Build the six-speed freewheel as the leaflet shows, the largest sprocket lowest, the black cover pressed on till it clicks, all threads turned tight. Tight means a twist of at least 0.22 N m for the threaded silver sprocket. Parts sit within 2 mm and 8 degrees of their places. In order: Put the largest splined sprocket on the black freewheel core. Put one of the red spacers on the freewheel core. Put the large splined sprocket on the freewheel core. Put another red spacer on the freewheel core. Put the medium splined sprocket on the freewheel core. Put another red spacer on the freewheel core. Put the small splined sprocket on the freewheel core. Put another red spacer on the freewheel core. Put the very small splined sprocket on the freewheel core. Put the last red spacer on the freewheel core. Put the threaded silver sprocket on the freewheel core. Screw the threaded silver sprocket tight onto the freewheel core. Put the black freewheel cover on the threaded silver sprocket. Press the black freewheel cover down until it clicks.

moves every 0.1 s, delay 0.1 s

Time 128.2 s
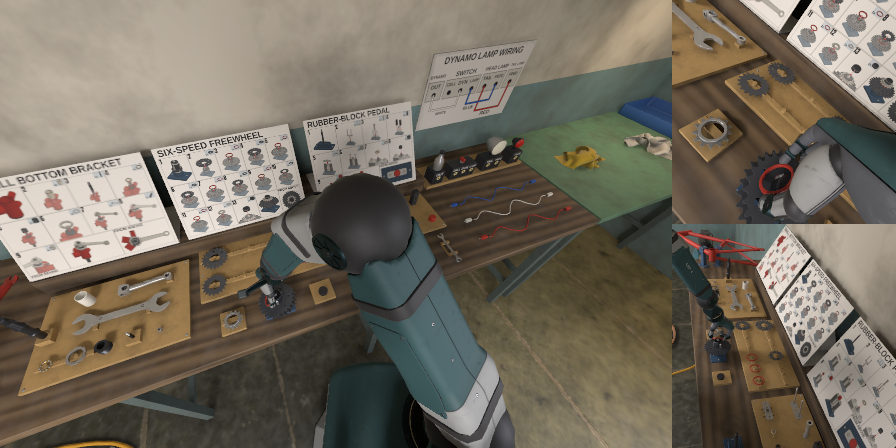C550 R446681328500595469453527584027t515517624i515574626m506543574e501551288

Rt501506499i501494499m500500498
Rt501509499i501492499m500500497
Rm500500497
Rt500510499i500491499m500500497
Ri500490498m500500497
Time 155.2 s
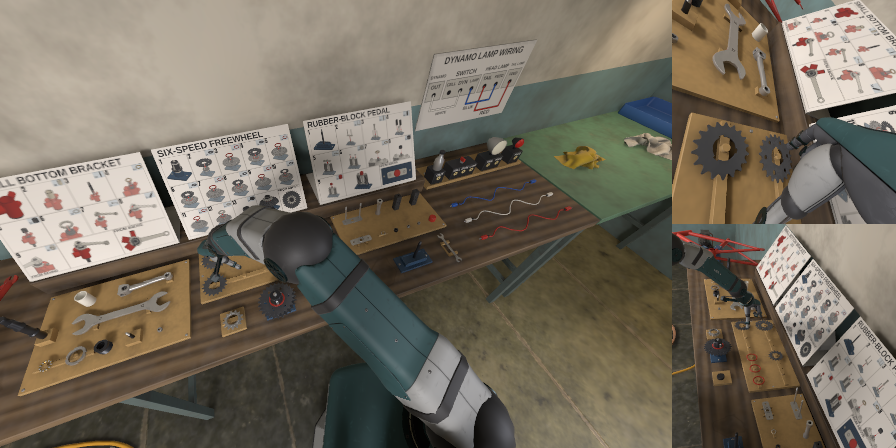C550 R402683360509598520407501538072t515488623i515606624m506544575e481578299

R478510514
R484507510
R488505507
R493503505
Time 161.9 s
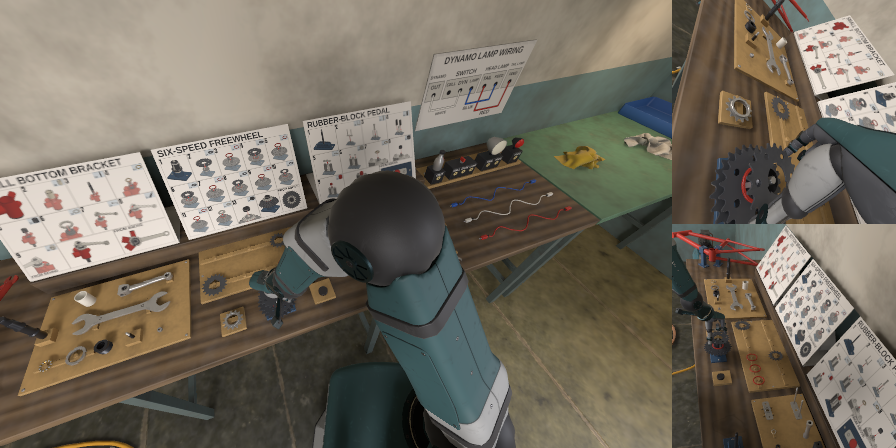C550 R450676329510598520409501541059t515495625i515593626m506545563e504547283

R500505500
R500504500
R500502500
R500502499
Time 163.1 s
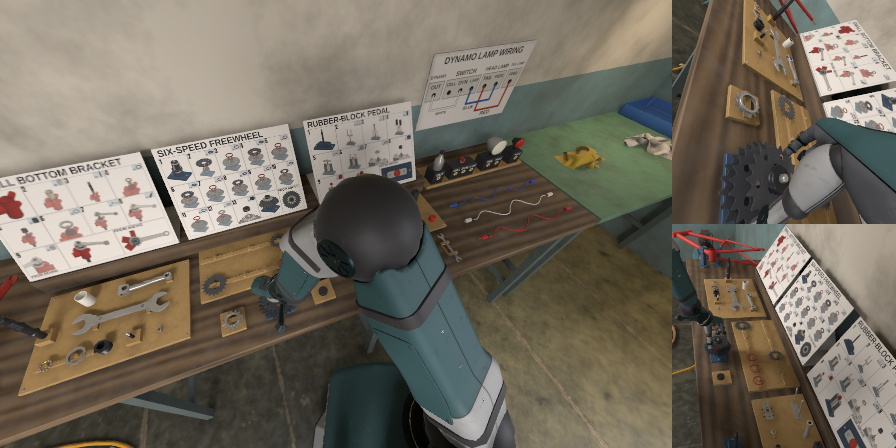C550 R450681329510597522408501539059t514495625i515592626m506545563e502549285

Rt500501500i500501500
Rt500498500i500503500
Rt500498499i500503500
hold
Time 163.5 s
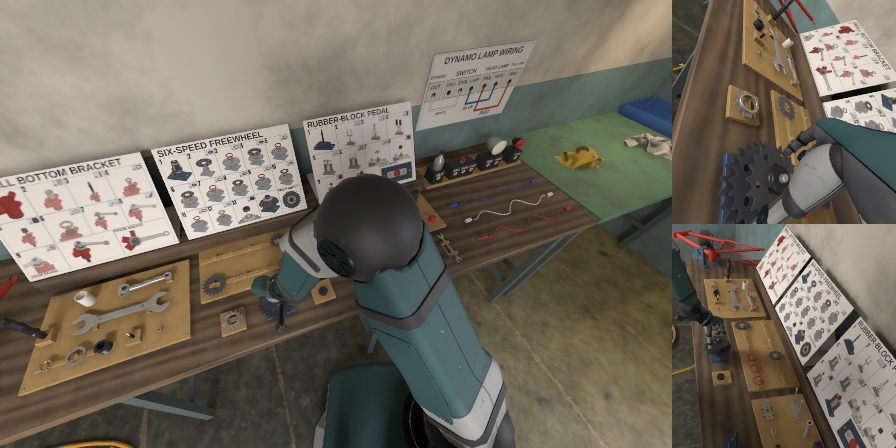C550 R450681329510597522408501539062t514493624i515595626m506545563e502549285

Rt500499500
Rt500500501i500503500m500499503
Rt501501501i500504500m500500506
Ri500504499m500500506
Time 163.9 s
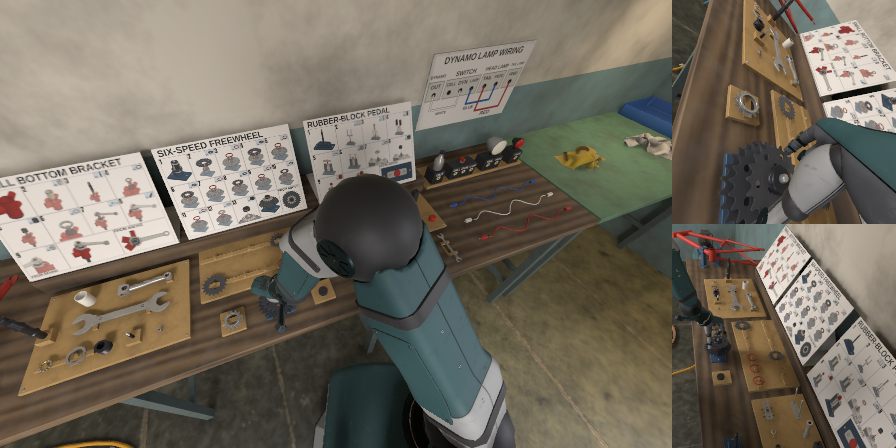C550 R450681329510597522408501539065t514491624i515597626m506545564e502549285

Rm500500506
Rm500499505
hold
hold
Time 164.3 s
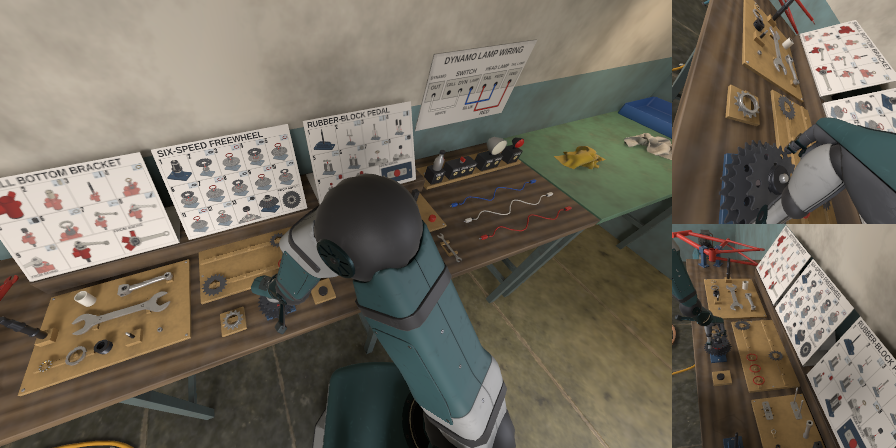C550 R450681329510597522408501539063t515493624i515598626m506544571e502549285

R502499503499505504500
R504498506497511507500
R505497506497513509500
R505497506497512510500
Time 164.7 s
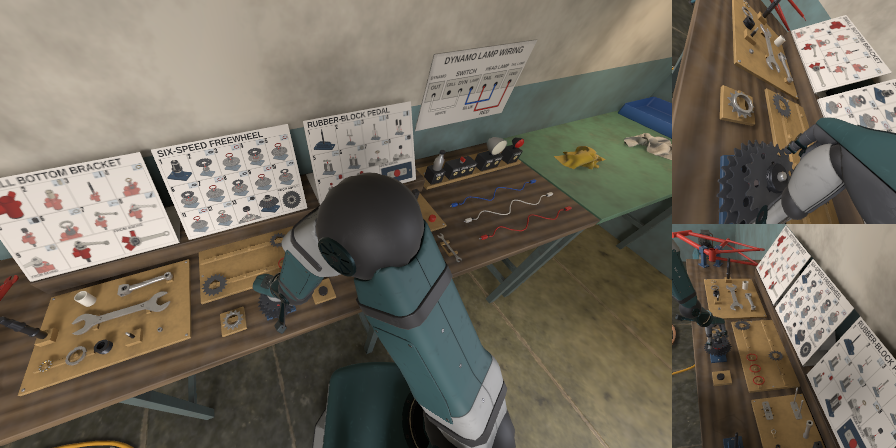C550 R451680330506598519411497546063t515492624i515598626m506544573e503549285

R506497505498512511500
R507498505498512511500
R508498506498512511500m500500501
R507498506499510511500t500499500
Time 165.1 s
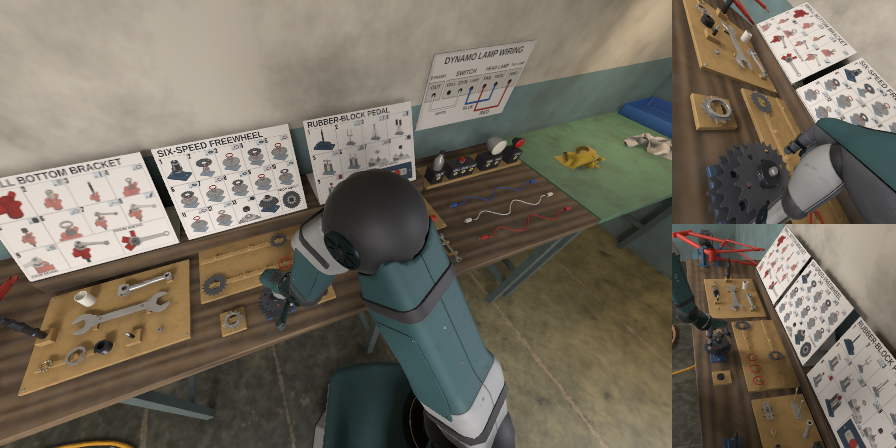C550 R452679332494599515422486561063t515493624i515598626m506544573e504549287

R501498505500506507500
R496500503
R495500500500499500500
R496500497t501502501
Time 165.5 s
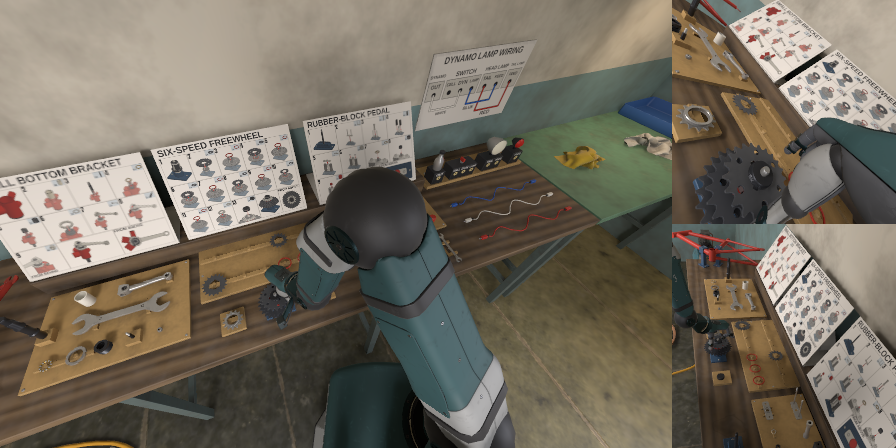C550 R453678334485598515430479569065t514490624i515598626m506544574e504550288

R496500494500498500500
R494500492500498500500t502505501
R494500493500498500500t503505502
R496500495
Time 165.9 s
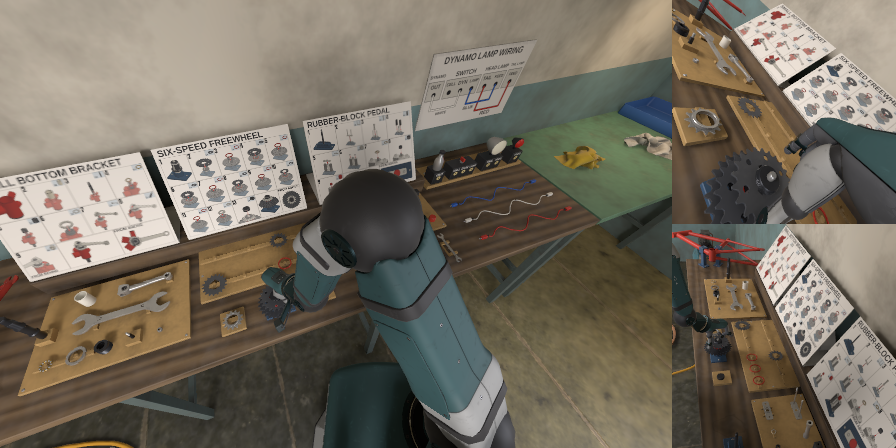C550 R451678331485598515429479567066t514489623i515598626m506544574e503550287

R498500498t503506502
hold
Rt501507502
hold
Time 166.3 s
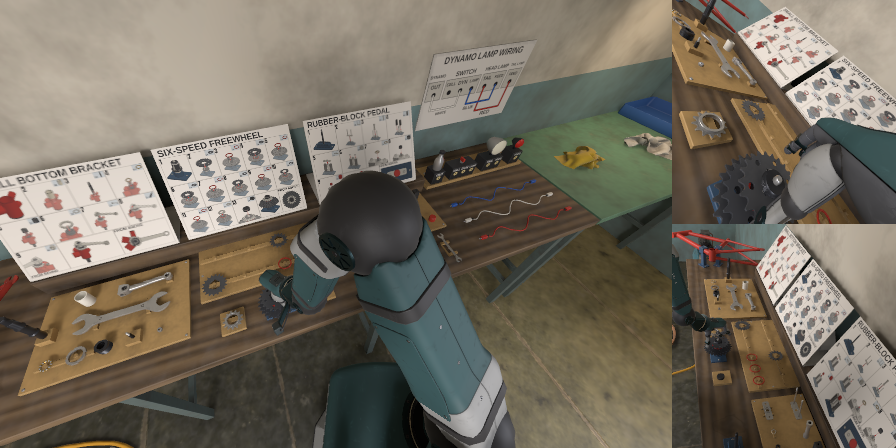C550 R450679330485598514428479566066t516490624i515598626m506544574e503550287

R499500501500500500500
R499502501497500496500t500507502
R499504501493500492500
R500505500491500490500t500507502
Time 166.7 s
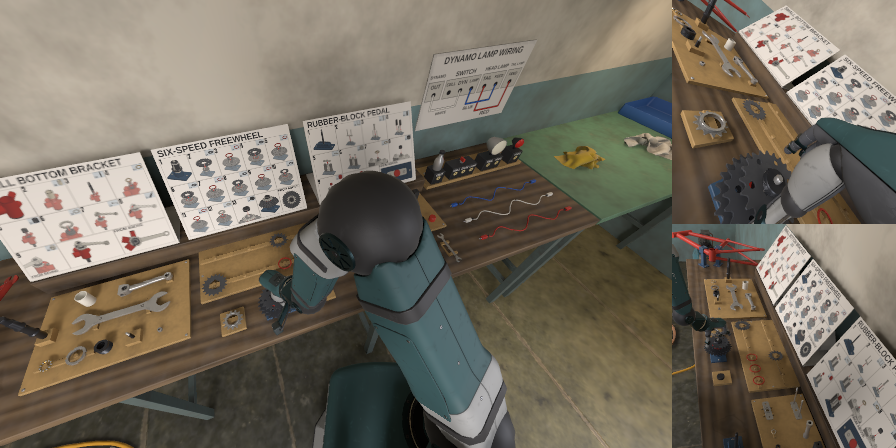C550 R450679330487598512427482566065t516491624i515598626m506544574e503550287

R500504500491500491500
R500502500495500494500t500505501
R500500501498500498500
Rt499503500i500503499
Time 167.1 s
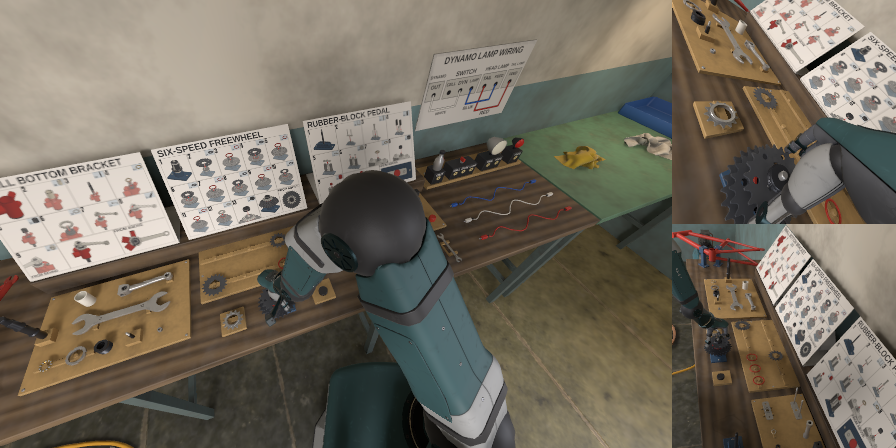C550 R450681329499600501426498567061t516495625i515598626m506544574e503549286

Rt499502500
Rt499501500
R500500500t499500500i500499500
Rt500499500
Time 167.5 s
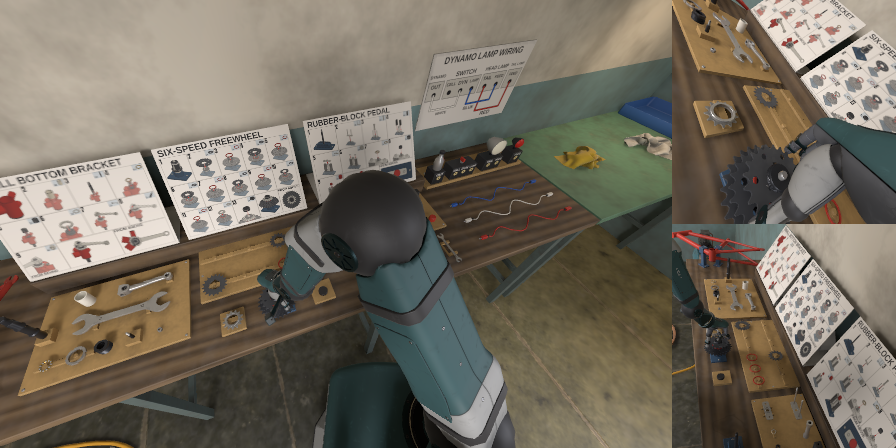C550 R451681329499600501426499567061t515495625i515598626m506544574e503549286

Rt500499500i500500499
Rt500505501
Rt500511502i500497501m500500497
Rt500516502i500492501
Rt500514502m500500497
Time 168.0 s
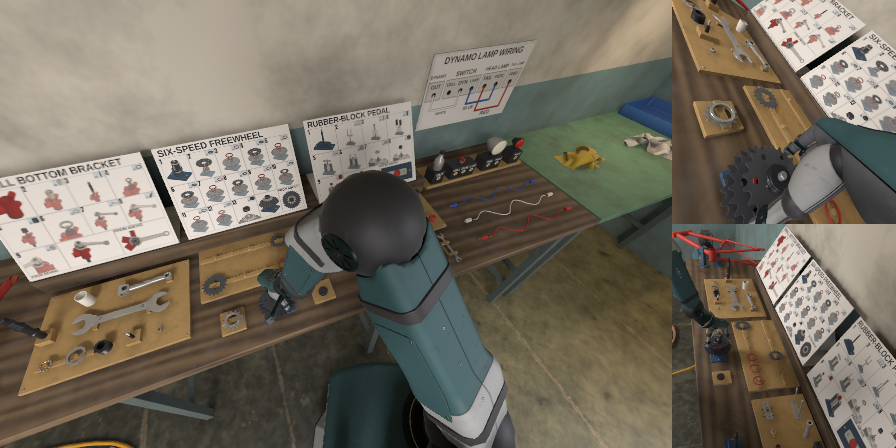C550 R451681329499600501426499567059t515496625i515596627m506544572e503549286

Rt500512502i500491502m500500497
Rm500500497
Rt500511501m500500497
Rm500500497
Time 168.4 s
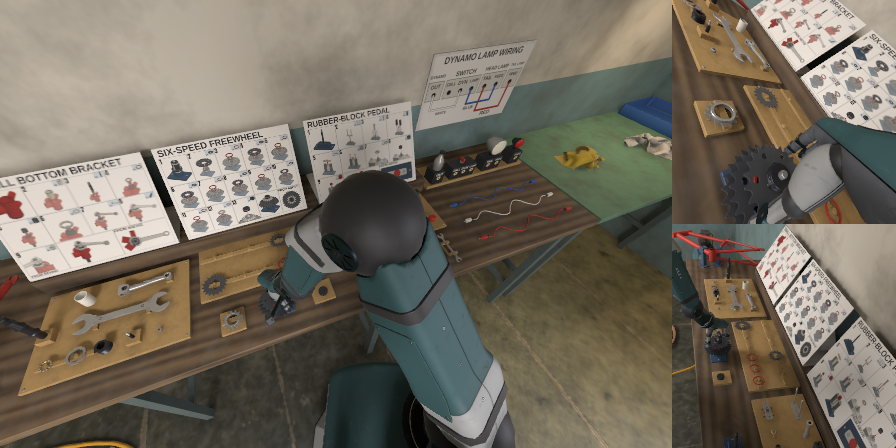C550 R451681329499600501426499567058t515497625i515596627m506544569e503549286

hold
R500500501498504502500m500500497
R501499501496508504500
R502499501496509505500
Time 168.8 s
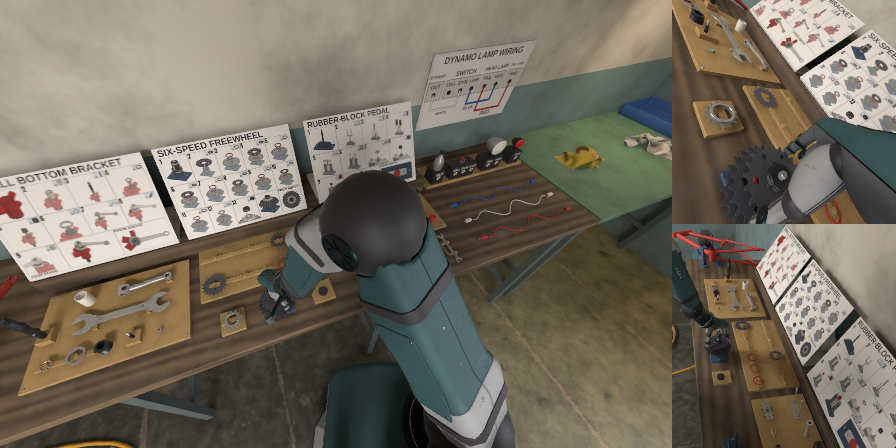C550 R451681329498600500428499569058t515497625i515596627m506544566e503549286

R501499501496509505500m500501498
R500501501
R500502501499502501500t500511502i500494501
R499504502t500511501
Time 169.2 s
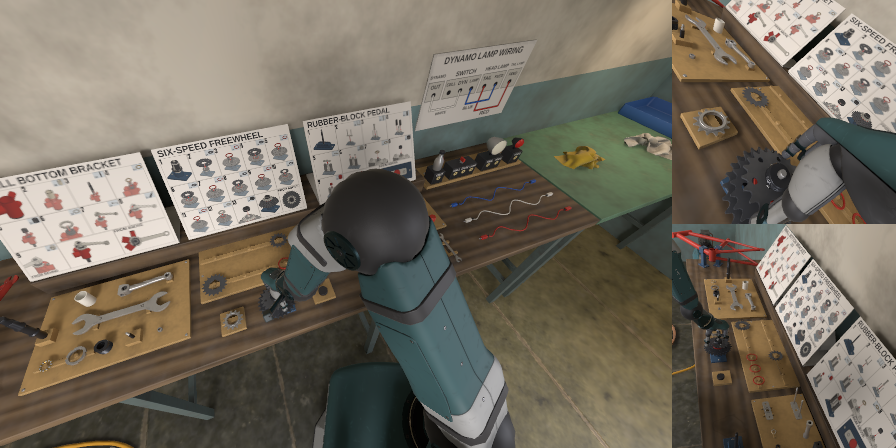C550 R451680329492600495436499577053t515499625i515589628m506545563e504549287

R499504502
R499505502t500510501
R499505502
R499506502
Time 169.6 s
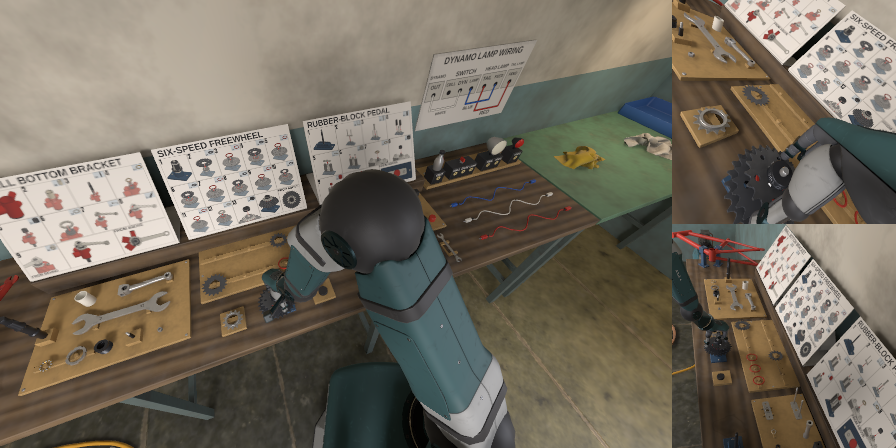C550 R451682329491599495437499577051t515500625i515587628m506545563e503550287

R499507501
hold
R498506501
hold
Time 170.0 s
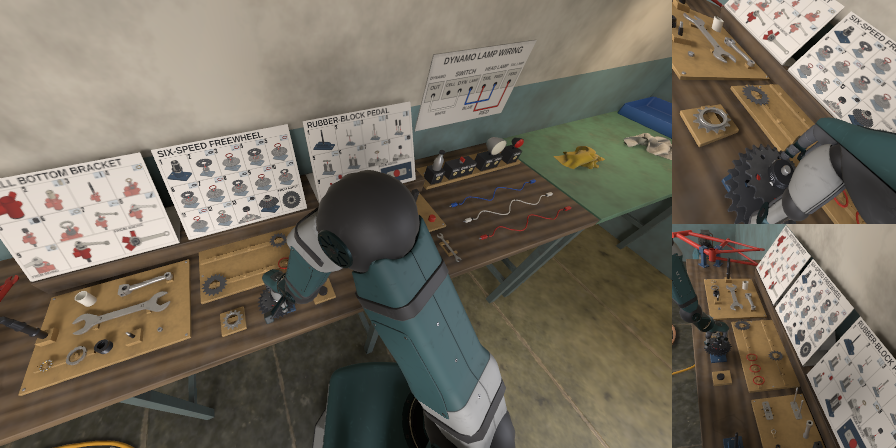C550 R451683329490599496437497577051t516500625i515587628m506545563e502551288

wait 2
R499505502t500505501i501504499m500500502
Rt499496500i500511498m500499507
R498505501t500491498i500516496m500500508
Rt499492498i499517496m500500506
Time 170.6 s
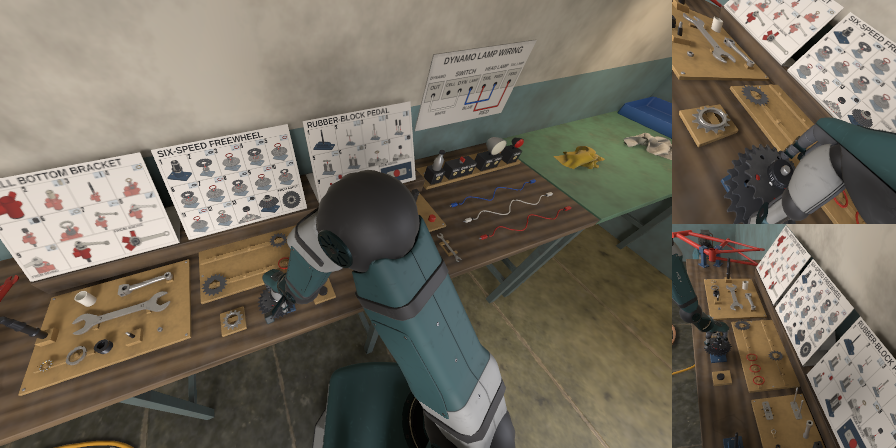C550 R451683329490599496437497577054t516497625i516588628m506544565e502551288

R499502500t500494498i500512496m500500505
Rt500496499i500506498m500499504
Rt500499500
R500499500i500502499
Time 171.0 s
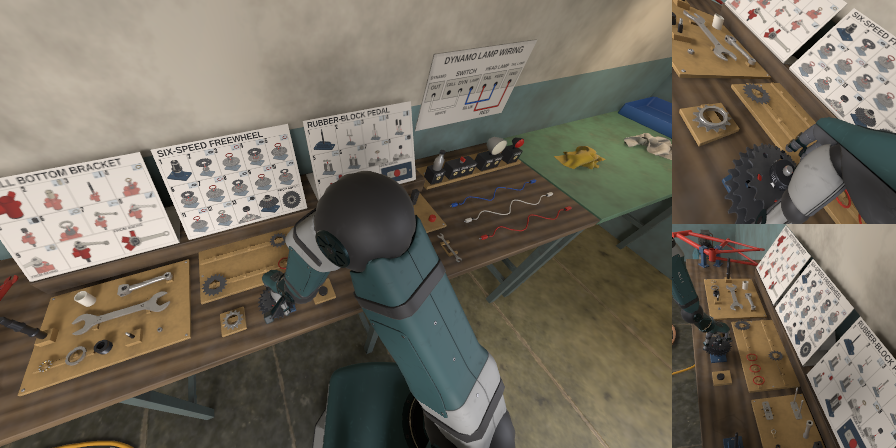C550 R451684329491599495437499577069t515489623i515602625m506544573e502551288

R500494500
R500487500t500501500i500502499
R499482499501498499500
R496480499501496498500
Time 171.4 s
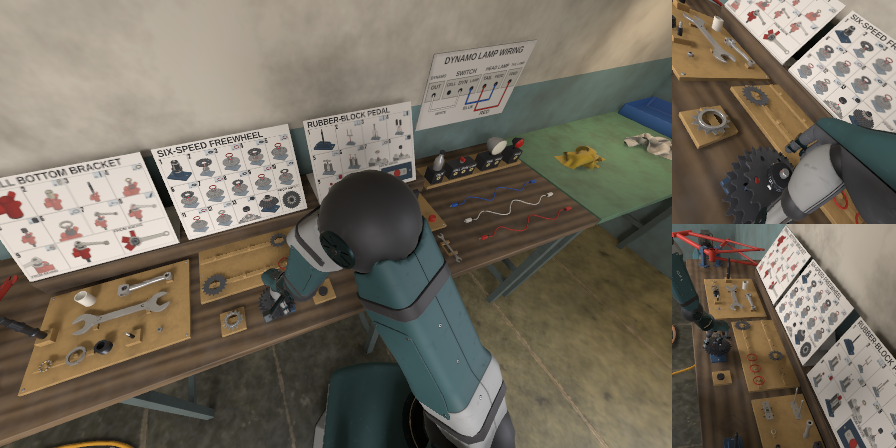C550 R451681329491599495437499577067t515489623i515600625m506543574e503549287

R488487501502493497500
R480495502504489496500
R479501502504489495500
R484503501503492496500
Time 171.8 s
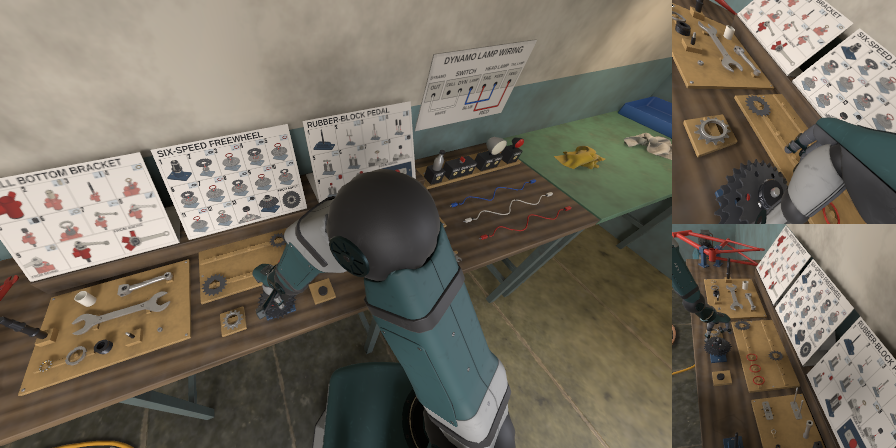C550 R445676330497600499427499568067t515490623i515599626m506543574e503548284

R491505500502496498500
R497506500
R499506500500500500500
R500505500
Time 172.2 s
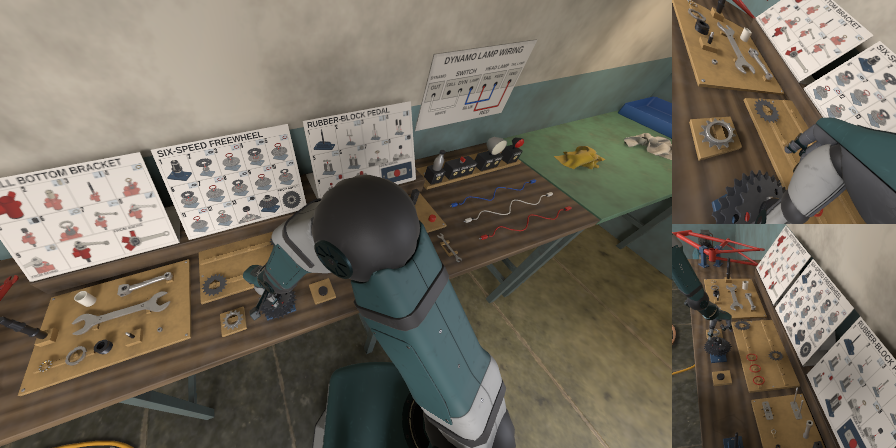C550 R442678330500600500423500564067t515490623i515599626m506543574e501550285

R500504499
R500504500
R500504500
R500503500
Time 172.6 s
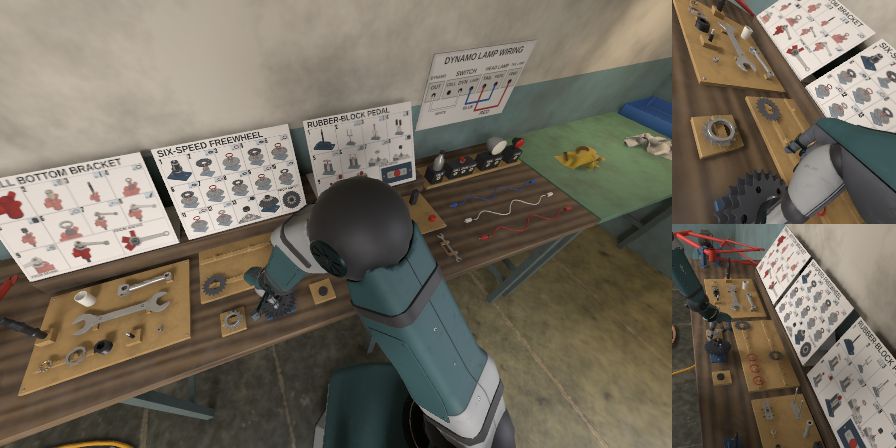C550 R442680330500600500423500564067t515489623i515599626m506543574e500551286

R500499500
R500495500
R500493500
R500494500
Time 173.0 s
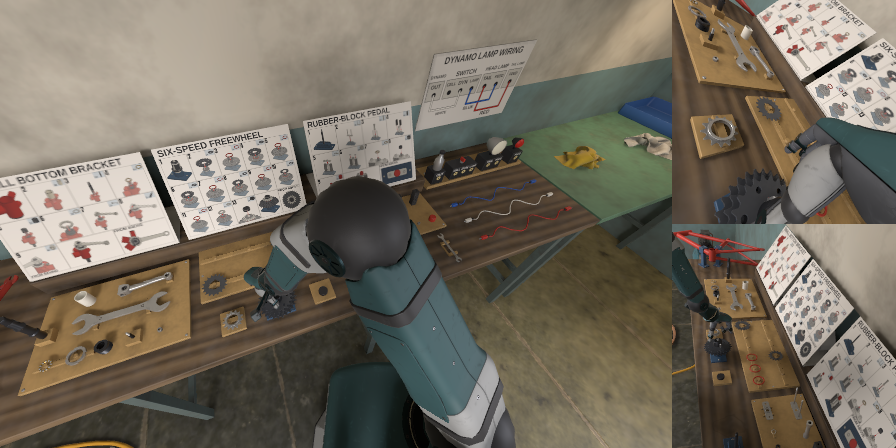C550 R442679330500600500423500564067t515489623i515599626m506543574e500551286

R500496500
hold
hold
hold
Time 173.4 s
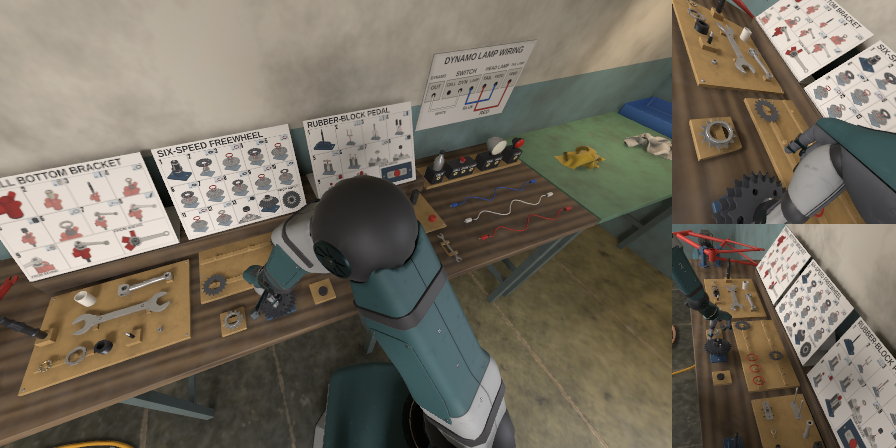C550 R442678330500600500423500564067t515489623i515600626m506543574e501550285

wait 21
R501493500t500515501i500492500
R502487502t500516501i500491500
R505486511500503500500t500514500i500491499
R509491522500505500500i500492499
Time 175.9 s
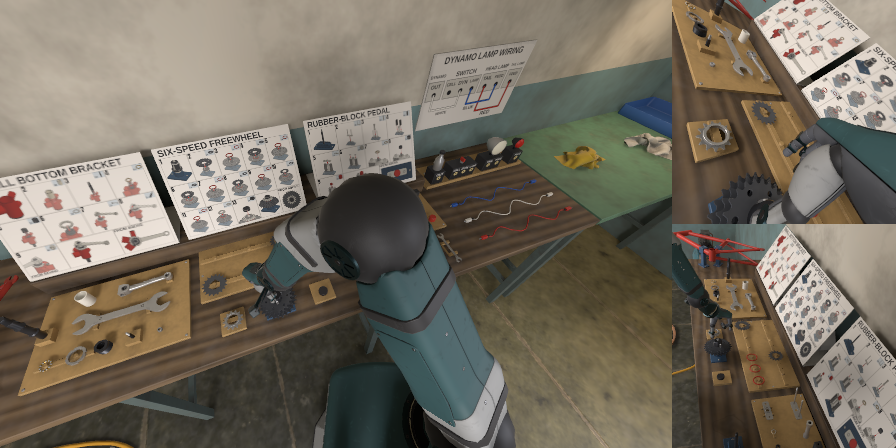C550 R442674331500600501424500565049t515503624i515591626m506543574e503548284

R512495534500507500500t500506500i500496500
R515500541500509500500t500503500i500499500
R516507545501509501500t500507500i500496500m500500499
R514514544501508500500t500501500i500497500m500501500
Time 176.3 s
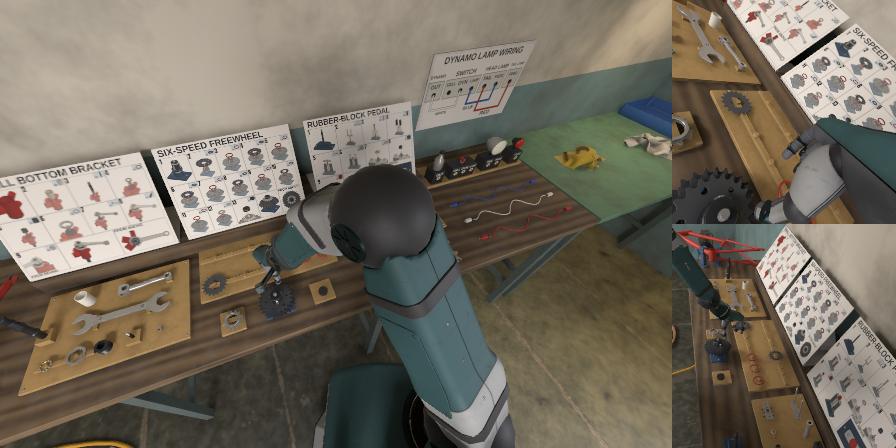C550 R447673346499600500432499573041t515509624i515587625m506543574e506549288

R510522539501506500500t500504500i500496500m500500499
R506527532501505500500t500499500i500499500m500500501
R504526524
R502521517501502500500
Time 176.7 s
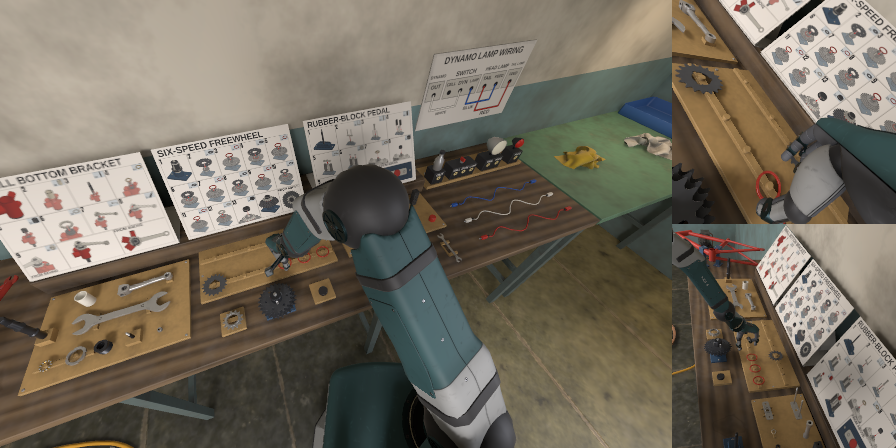C550 R450682361499600501438499579036t515512624i515583625m506543574e503557299

R502515512
R501511509500501500500m500500499
R501506504500501500500
hold
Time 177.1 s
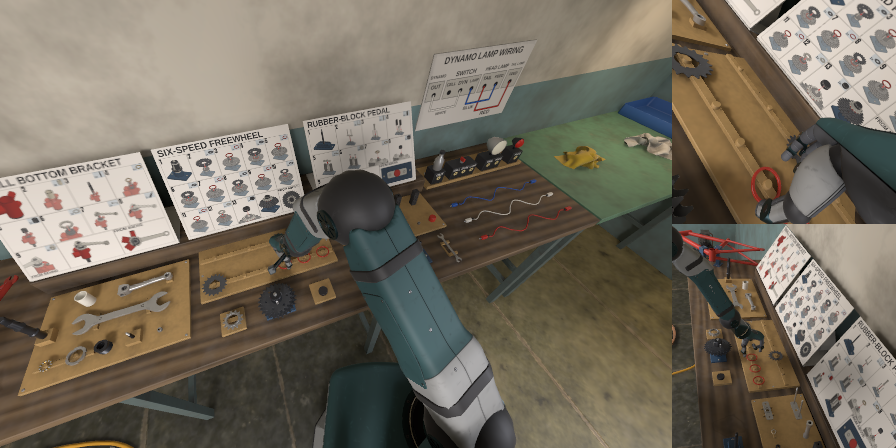C550 R451689365500600501440499580037t515511624i515583625m506544574e501564304

hold
hold
R500504500
R500509500
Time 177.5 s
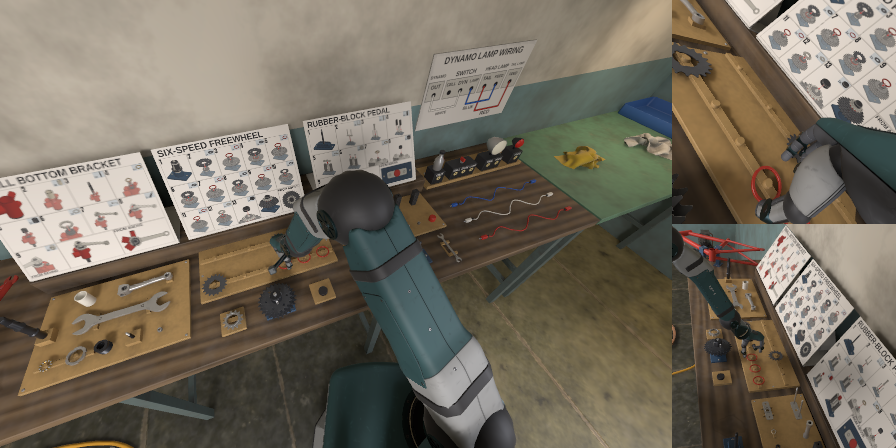C550 R451689365499600501440499580037t515510624i515583625m506543574e501564304

R500510500
R501509500
R501507499
R500505499
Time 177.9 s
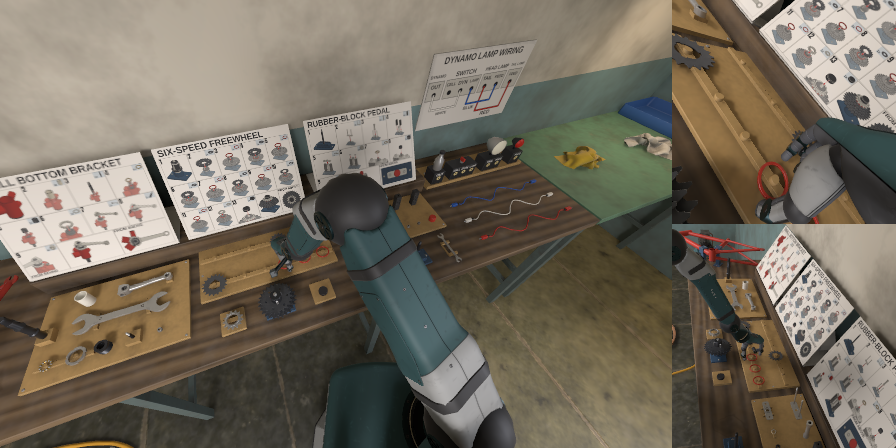C550 R451693365500600501440499580037t515510624i515583625m506543574e500566306

R500503500
hold
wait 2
Rt500505500i500495500
hold
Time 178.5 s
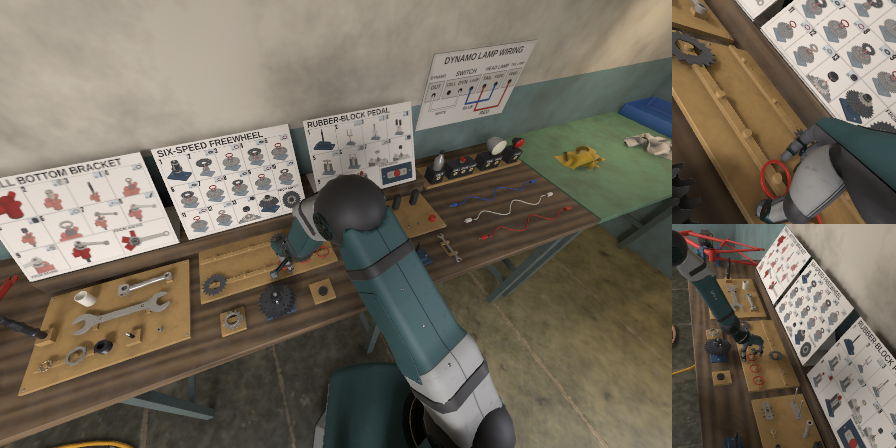C550 R451694365500600501440499580037t515510624i515583625m506543574e500567307

Rt500505500i500495500
Rt500504500i500495500
Rt500504500i500495500
Ri500495500
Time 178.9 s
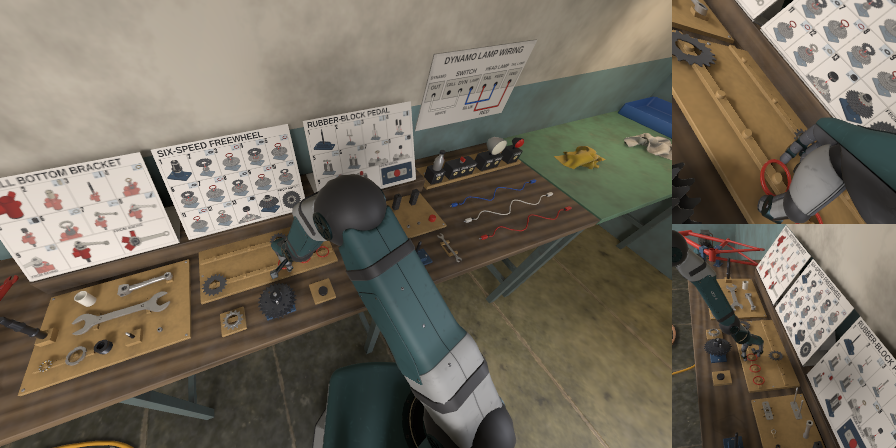C550 R451694365500600501440499580029t515516624i515577625m506543574e500567307

Rt500499500i500499500
Rt500503500i500496500
Rt501508499i501493499m500500497
Rt501511499i501490498
Rm500500497
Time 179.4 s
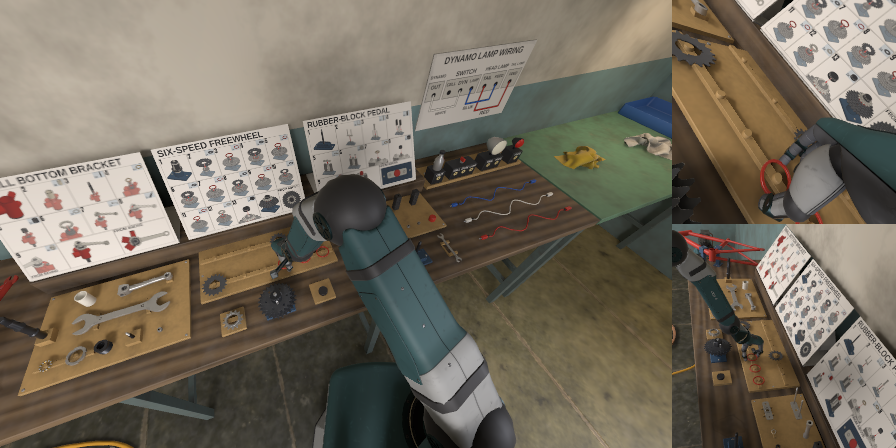C550 R451694365500600501440499580026t515517624i516573626m506544572e500567307

Rt501512498i501489498m500500497
Rm500500497
Rm500500497
Rm500500497
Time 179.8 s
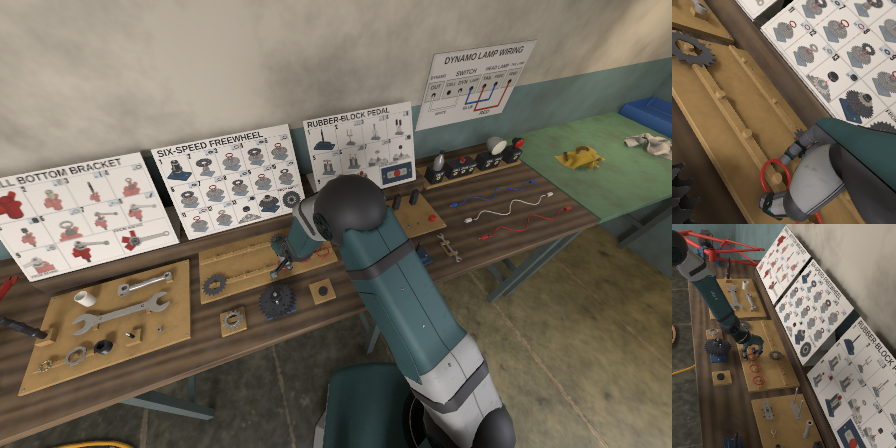C550 R451694365500600501440499580025t515518624i516573625m506544569e500567307

R500497500
R500492500t500511499m500500497
R500486499
R500480499
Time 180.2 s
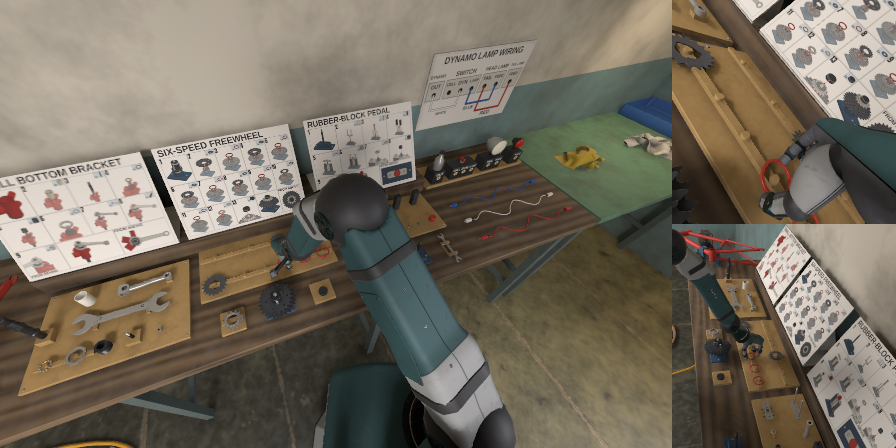C550 R451691365499600501440499580025t515518624i516573625m506544565e501565305

R500472498t501511498m500501498
R500462496
R500462485500498500500
R500470468500496500500
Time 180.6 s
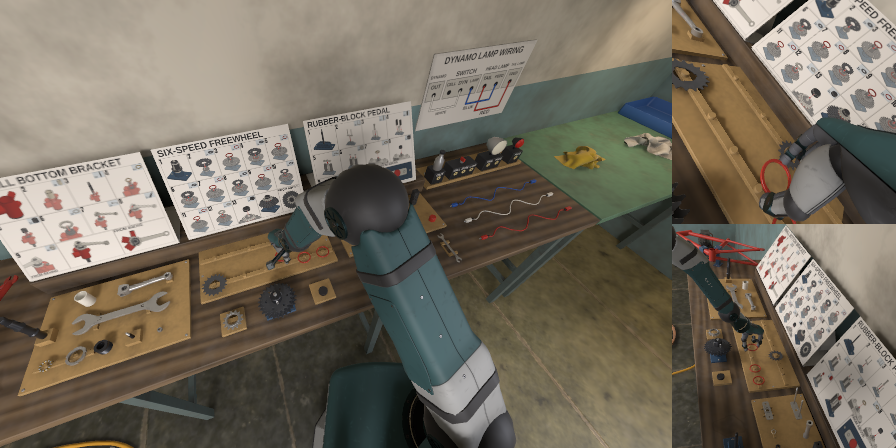C550 R451679364499600501439498580026t515518624i515573625m506545563e504558300

R500482455500494500500
R499492449499493500500
R499499449499493500500
R498502452499493500500
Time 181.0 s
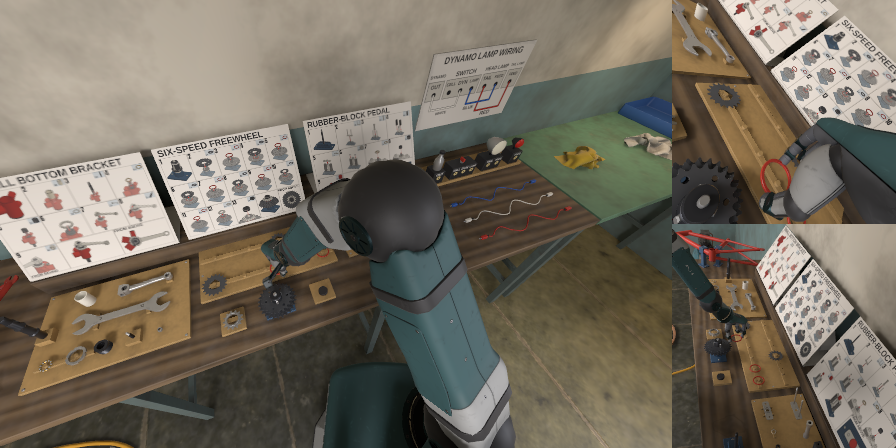C550 R451672342499600501432498573026t515518624i515573625m506545563e508547287

R498504461499494500500
R499507472499495499500
R499510483
R498511492
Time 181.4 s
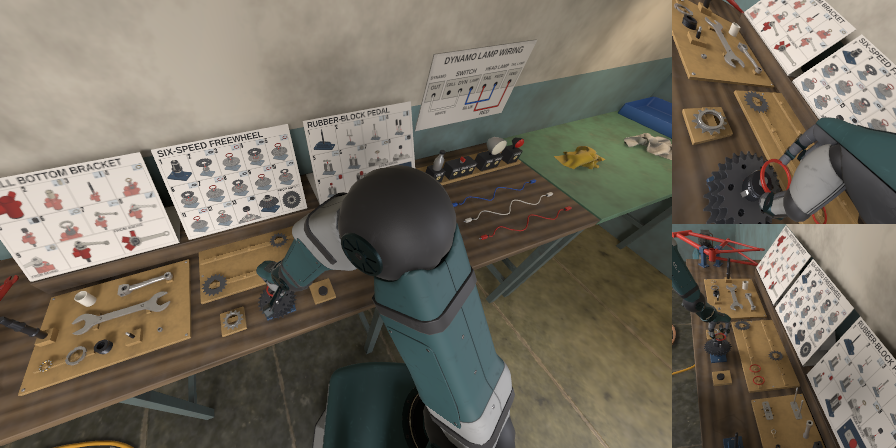C550 R451674331499600501427499568026t515518624i515573625m506545563e508545283

R499509497
R499504499500500500500
R500501500
R500500500
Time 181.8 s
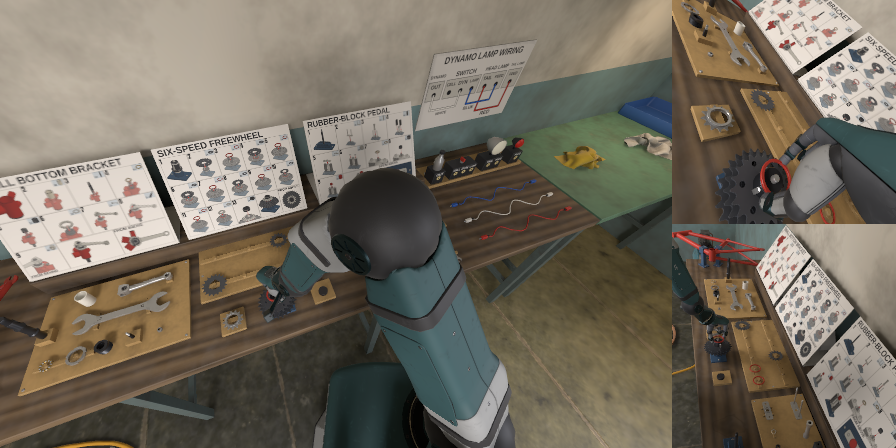C550 R451677329499600500427499568026t515518624i515573625m506545563e506547284

hold
R500501500
R500504500500500501500
R500506500
R501506500
R501505500500500500500
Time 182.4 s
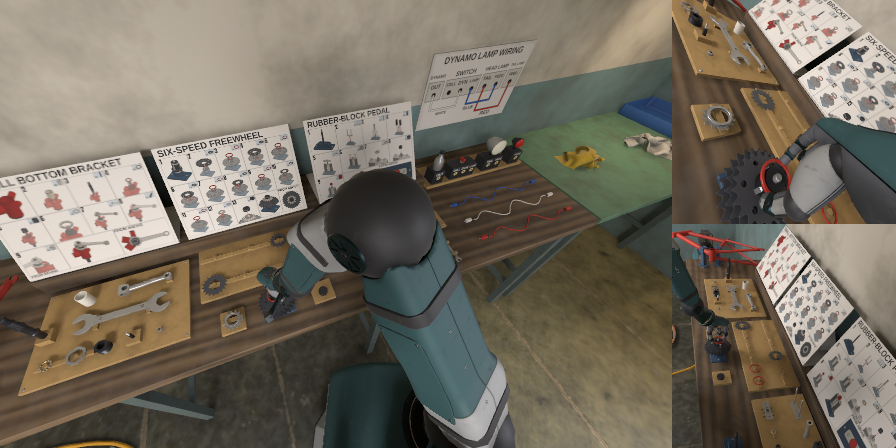C550 R451679329499600501427499568026t515518624i515573625m506545563e504548285

R500504500
hold
R500502500
hold
